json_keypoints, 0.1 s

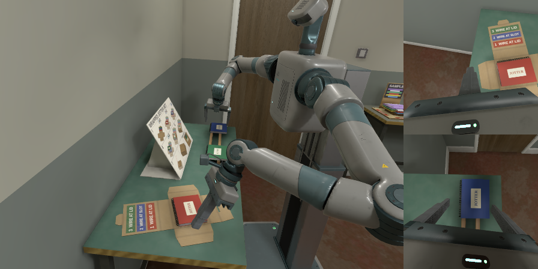R 318 -474 85, -7 -40 -91, -96 27 -5, 128. L 492 445 124, 45 7 -89, 17 -99 0, 0. Base. Camera 540 1001 670, -8 -91 -42, -100 6 5
{"right": {"points": [326.4, -425.2, 194.7, 389.0, -493.9, 88.7, 246.8, -453.4, 81.8]}, "left": {"points": [438.0, 436.6, 231.1, 493.4, 435.6, 124.2, 490.0, 455.3, 124.2]}, "base": [0.0, 0.0, 0.000]}

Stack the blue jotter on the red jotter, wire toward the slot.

{"right": {"points": [316.5, -455.2, 191.1, 380.7, -519.9, 83.6, 234.5, -496.8, 84.3]}, "left": {"points": [438.0, 436.3, 231.1, 493.3, 435.4, 124.2, 489.9, 455.3, 124.2]}, "base": [-0.1, 0.0, 0.000]}
